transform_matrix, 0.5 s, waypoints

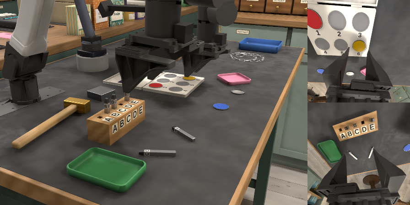R 398 -296 965, -5 3 -100, -3 100 3, 75. L 324 57 882, 1 0 -100, 1 100 0, 49. Camera 735 -760 1154, -51 77 -38, 83 55 1
right matrix: -0.998 -0.030 -0.047 0.398 -0.031 0.999 0.029 -0.296 0.046 0.031 -0.998 0.965; gripper: 0.075
left matrix: -1.000 0.013 0.010 0.324 0.013 1.000 0.003 0.057 -0.010 0.003 -1.000 0.882; gripper: 0.049

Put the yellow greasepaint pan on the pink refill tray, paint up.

left matrix: -1.000 0.013 0.013 0.321 0.013 1.000 0.001 0.057 -0.013 0.001 -1.000 0.870
